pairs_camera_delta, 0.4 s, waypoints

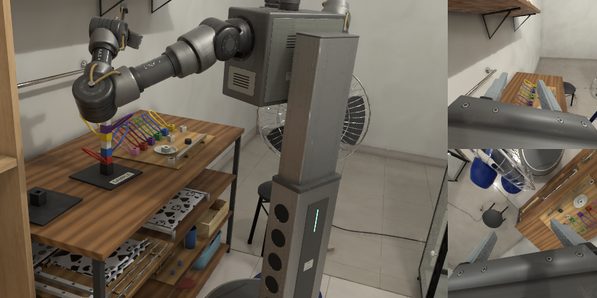R 193 -486 1911, -8 93 35, -76 17 -63, 110. L -324 -383 1524, 0 -19 98, 92 38 8, 60. Base. Camera 703, 8 -93 -35

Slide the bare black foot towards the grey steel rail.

R: position x=+0 y=+0 z=+1 | L: position x=-52 y=+118 z=-93 rotation rx=-3.7 ry=-15.2 rz=-11.9 | base forward=+0 left=+0 turn_left=+0.0
